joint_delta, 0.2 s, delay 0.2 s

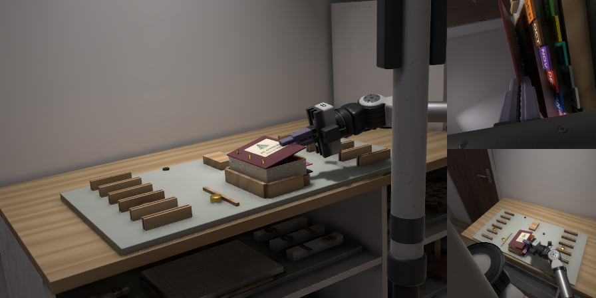R joints 76 58 -114 124 123 -43 10, 550 214 100, -11 97 -21, 7 -20 -98, 2. Torso joints 690. Base. Camera -604 544 418, 95 -16 -26, -18 -98 -8

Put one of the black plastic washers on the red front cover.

R509502500503504493497511 B500500500
